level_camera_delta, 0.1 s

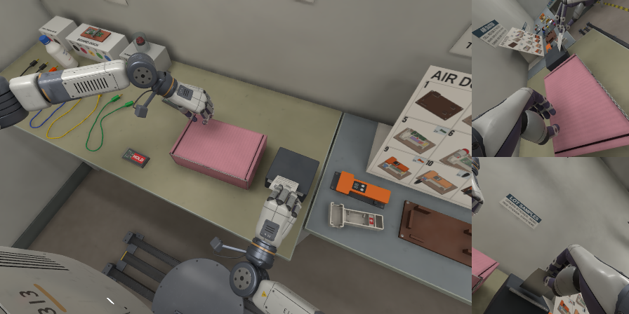R 76 590 207, 40 47 79, 21 -88 42, 0, tips 15 41 124, 21 51 126, 4 52 125, -13 48 121, -28 48 109. L -158 600 456, 3 99 13, -98 1 21, 18, tips 15 -30 125, 21 -63 126, 4 -63 125, -13 -64 122, -27 -66 109. Base. Camera 734, -6 88 47, 100 7 0

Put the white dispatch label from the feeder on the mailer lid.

R475481514500498500501t501509497i499493496m500497499r501500500l500500500 L500500500t500500499i500500500r500500500l500500500 B500500500
